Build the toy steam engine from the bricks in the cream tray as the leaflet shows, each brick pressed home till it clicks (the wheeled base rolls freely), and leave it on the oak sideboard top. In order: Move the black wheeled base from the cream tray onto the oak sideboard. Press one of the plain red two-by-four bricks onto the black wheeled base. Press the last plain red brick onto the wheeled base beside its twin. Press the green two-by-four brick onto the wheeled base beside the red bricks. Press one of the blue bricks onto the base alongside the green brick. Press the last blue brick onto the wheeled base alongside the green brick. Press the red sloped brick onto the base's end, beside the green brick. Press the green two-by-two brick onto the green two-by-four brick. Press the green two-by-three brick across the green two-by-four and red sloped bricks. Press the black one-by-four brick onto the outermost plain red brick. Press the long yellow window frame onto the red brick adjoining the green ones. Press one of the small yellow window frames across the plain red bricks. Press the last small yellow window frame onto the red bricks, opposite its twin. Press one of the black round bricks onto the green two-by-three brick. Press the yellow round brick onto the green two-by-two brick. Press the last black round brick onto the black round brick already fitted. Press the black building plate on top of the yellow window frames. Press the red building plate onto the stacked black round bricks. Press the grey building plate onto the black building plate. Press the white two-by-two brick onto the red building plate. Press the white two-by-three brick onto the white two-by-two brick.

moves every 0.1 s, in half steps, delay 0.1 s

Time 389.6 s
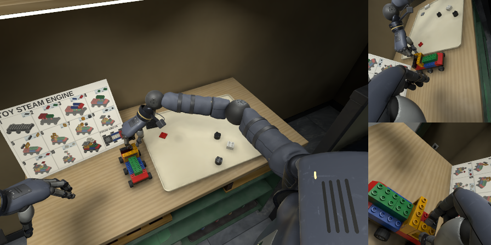C545 R452679398496600499411496454003t516535624i516560625m507545563r490543555l478542551e552636403 L419639311500600500447500415096t515512623i521394624m504394625r487393622l472396602e446625237

R502506502
R502512502
R502518500
R500516500
hold
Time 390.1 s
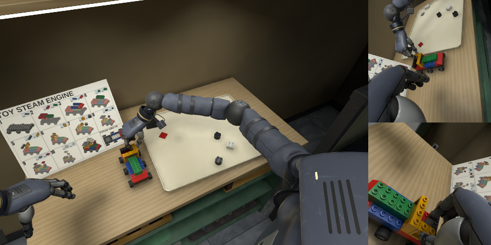C545 R452680398495600499411495454002t516535624i516560625m507545563r490543555l478542551e552637403 L419639311500600500447500415096t515512623i521394624m504394625r487393622l472396602e446625237

hold
R500506500t503512496i502488496
R500500500t501504499i501496499
R500498500t500499500i500501500
R502494500t499498500i499502500
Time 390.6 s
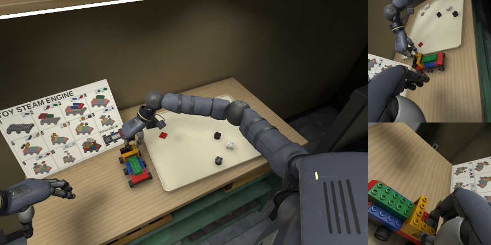C545 R452679398496600499411496454004t516534624i516561625m507545563r490543555l478542551e552637403 L419639311500600500447500415096t515512623i521394624m504394625r487393622l472396602e446625237

R508470503t499497500i499503500
R523446507t500496500i500503500
R565452520502502500500t500490500i500509500m500500502r500498504l500498503
R605472533504504500500t500491500m500499507l501497505e608480529
R624486541504504501500t500493500m500498508r500498507l501497505
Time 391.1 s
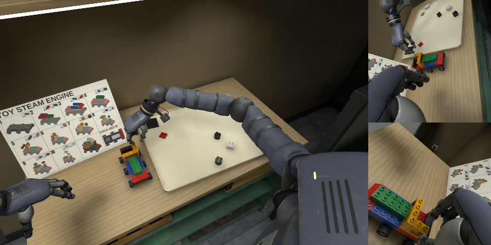C545 R461671401496600500411496455016t515526624i516569625m507545565r490542558l478541552e565632408 L418639311500600500447500415096t515512623i521394624m504394625r487393622l472396602e446625237

R628492538504504501500m500499507r500500504l501499504
R626498539504504500500m500500504r500500502l500500504
R624500537504504500500r500500502
R626500539r500500502
R628500538502504500500m499500501r500500502l501500501
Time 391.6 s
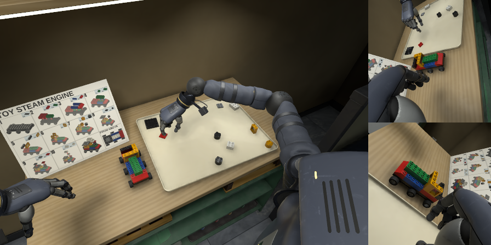C545 R495669411494600505409497458021t515522624i515572625m507543573r490541564l478539559e599628407 L419639311500600500447500415096t515512623i521394624m504394625r487393622l472396602e446625237

R626502539504504500500r500500502
R626504539504504500500
R624506539504504500500r500499501
R624506539504504500500e584470449
R624508539504502500500
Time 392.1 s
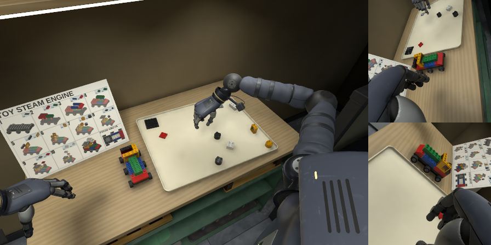C545 R530670422494599510408498462021t515522624i516572625m506543574r490540566l479539560e627619395 L419639311500600500447500415096t515512623i521394624m504394625r487393622l472396602e446625237

R624508539504504500500
R624510539504504500500
R624512539504504500500
R624516539504504500500
R622518537504504500500
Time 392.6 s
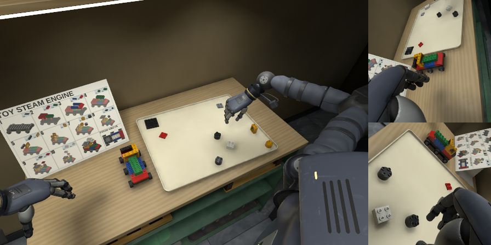C545 R564673433494599514406499465021t515522624i516572625m506543574r490540566l479539560e643614380 L419639311500600500447500415096t515512623i521394624m504394625r487393622l472396602e446625237

R611522535
R595526531502502500500
R565528520502502500500
R536524512502502498500
R515514504
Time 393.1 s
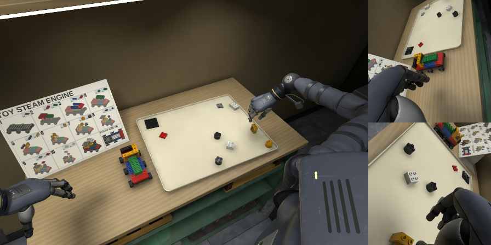C545 R589680440493598516406499467021t515522624i516572625m506543574r490540566l479539560e647616375 L419639311500600500447500415096t515512623i521394624m504394625r487393622l472396602e446625237

hold
hold
R500500500
R500502500t500503500i500496500
R498510500t500504500
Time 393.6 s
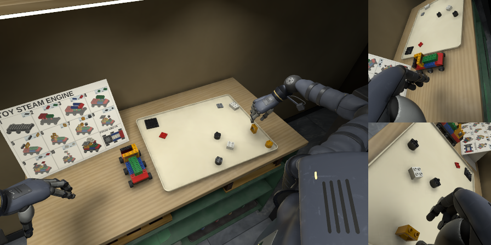C545 R590681441495598517405500468020t515522624i516571625m506543574r490540566l479539560e647616375 L419639311500600500447500415096t515512623i521394624m504394625r487393622l472396602e446625237

R498520500500498500500i500495500
R500524500t499503500i499495500
R500524500t500503500i500495500
R500526500t500503500i500495500
R500526500t500503500i500495500
